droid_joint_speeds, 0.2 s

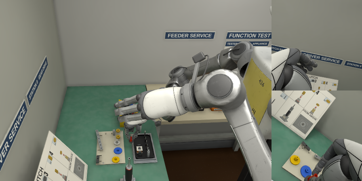R joints 41 36 -68 110 11 -76 75, 611 -74 912, 8 1 -100, 99 13 8, 0, tips 17 39 134, 18 60 136, 7 48 68, -11 46 60. L joints 45 75 -6 135 68 -79 105, 586 266 1394, 34 -66 -67, -90 -43 -3, 104, tips 9 10 133, 25 -112 135, 7 -113 135, -11 -113 131. Torso joints 832. Camera 600 762 1776, 0 -83 -56, -100 -2 4

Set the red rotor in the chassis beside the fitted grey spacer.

[-0.26, 0.00, -0.17, 0.51, -0.33, -0.40, 0.20, 0.99, 0.000, 0.000, 0.000, 0.000, 0.000, 0.000, 0.000, 0.000, 0.000, 0.000, 0.000, 0.000, -0.02, 0.00, 0.00, 0.01, -0.02, 0.01, 0.00, 0.00, 0.000, 0.000, 0.000, 0.000, 0.000, 0.000, 0.000, 0.000, 0.000, 0.000, 0.000, 0.000, 0.007]
